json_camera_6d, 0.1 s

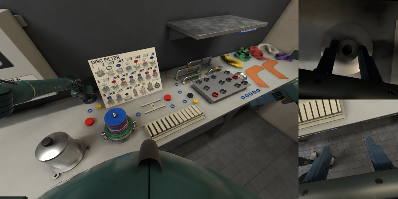R 400 1 394, -17 33 93, 91 -31 28, 60. L -414 -15 755, -10 35 93, 96 -19 18, 36. Base. Head 0 47. Camera 561, 0 -68 -73
{"right": {"position": [0.400, 0.001, 0.394], "rotation": [-0.385, -0.888, 0.250, 0.907, -0.315, 0.280], "gripper": 0.060}, "left": {"position": [-0.414, -0.015, 0.755], "rotation": [-0.243, -0.915, 0.323, 0.965, -0.193, 0.179], "gripper": 0.036}, "base": [0.000, 0.000, 0.000], "head": [-0.001, 0.818]}

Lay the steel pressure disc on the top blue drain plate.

{"right": {"position": [0.400, 0.001, 0.394], "rotation": [-0.385, -0.888, 0.250, 0.907, -0.315, 0.280], "gripper": 0.060}, "left": {"position": [-0.413, -0.021, 0.749], "rotation": [-0.242, -0.915, 0.321, 0.965, -0.193, 0.178], "gripper": 0.000}, "base": [0.000, 0.000, 0.000], "head": [-0.001, 0.817]}
